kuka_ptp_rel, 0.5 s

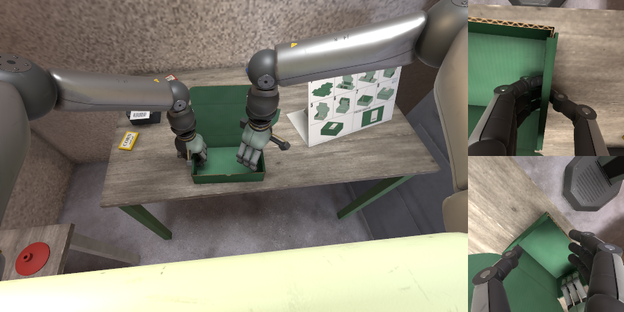R joints 97 25 -115 105 -68 1 28, 487 -114 950, 0 -2 -100, -77 63 -1, 76, tips 0 -48 145, 23 45 146, 0 45 146, -23 45 146. L joints 87 15 -122 81 -57 2 65, 548 99 847, 0 0 -100, 3 100 0, 3, tips 0 9 142, 23 -12 145, 0 -13 145, -23 -13 145. Torso joints 827. Base. Head -6 58. Camera 125 -7 1538, 52 -5 -85, -10 -100 0

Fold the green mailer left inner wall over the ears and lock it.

R: PTP_REL {A1 0.08, A2 0.01, A3 0.04, A4 0.02, A5 -0.06, A6 0.09, A7 0.01}
R: GRIP(76.3)
R: SET_middle({middle_x 0.0, middle_y 1.3, middle_z 0.0})
R: SET_ring({ring_x 0.0, ring_y 1.3, ring_z 0.0})
L: PTP_REL {A1 -0.04, A2 0.32, A3 0.27, A4 -0.60, A5 -0.60, A6 0.20, A7 1.16}
L: GRIP(0.0)
SET_torso({t1 -0.8})
